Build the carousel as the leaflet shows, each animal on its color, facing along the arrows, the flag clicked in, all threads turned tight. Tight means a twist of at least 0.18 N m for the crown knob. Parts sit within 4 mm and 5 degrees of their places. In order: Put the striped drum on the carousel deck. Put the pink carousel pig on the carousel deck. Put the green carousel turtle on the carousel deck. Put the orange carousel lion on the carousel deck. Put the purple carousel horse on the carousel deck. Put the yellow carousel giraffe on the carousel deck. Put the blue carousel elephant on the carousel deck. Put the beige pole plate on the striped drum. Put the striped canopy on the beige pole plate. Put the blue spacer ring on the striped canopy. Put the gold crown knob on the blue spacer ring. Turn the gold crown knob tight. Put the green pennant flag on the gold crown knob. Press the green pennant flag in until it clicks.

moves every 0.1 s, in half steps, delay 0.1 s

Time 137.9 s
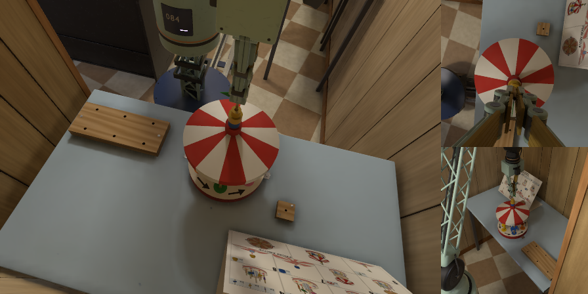C561 R514595330500600500473500404005e491436418

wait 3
R500498500
R500496500
hold
hold
R500498500
R500500500500500500529
R500502500
hold
hold
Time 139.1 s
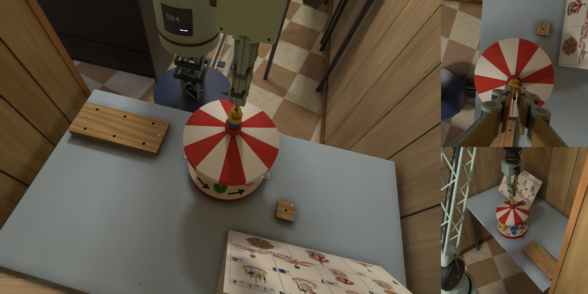C561 R514595330500600500473500404026e491436418

hold
hold
R500496500
R500482500
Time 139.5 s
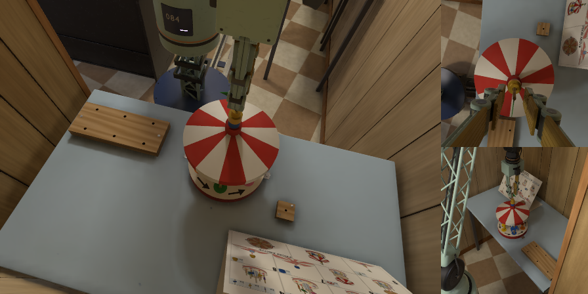C561 R514595330500600500473500404035e491436418

R500464500
R500446500
R500434500
R500430500
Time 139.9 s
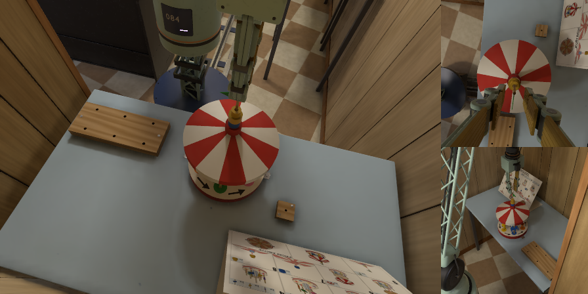C561 R514586330500600500473500404035e490433422

R500436500
R500450500
R500468500
R501486498
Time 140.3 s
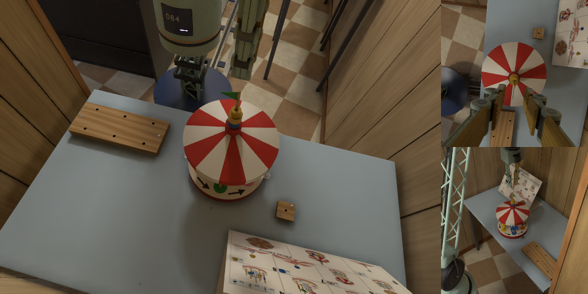C561 R513573330500600500473500404035e488429429

hold
R500500500
hold
hold
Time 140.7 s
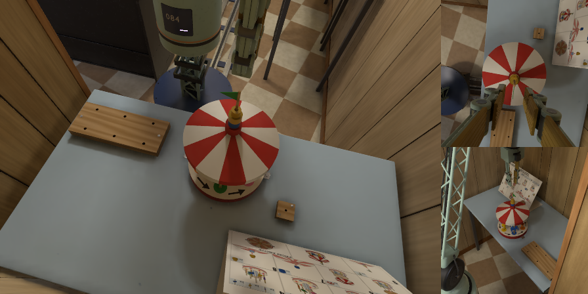C561 R514572330500600500473500404035e489429429

hold
hold
hold
hold
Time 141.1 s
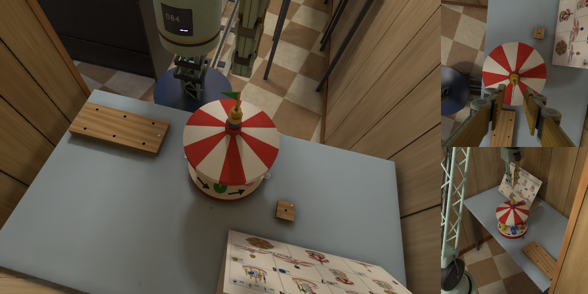C561 R514572330500600500473500404035e489429429

hold
hold
hold
hold
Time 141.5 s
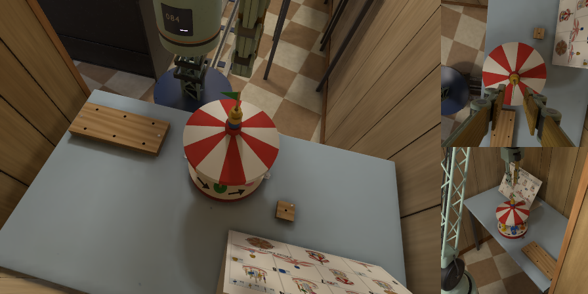C561 R514572330500600500473500404035e489429429

done
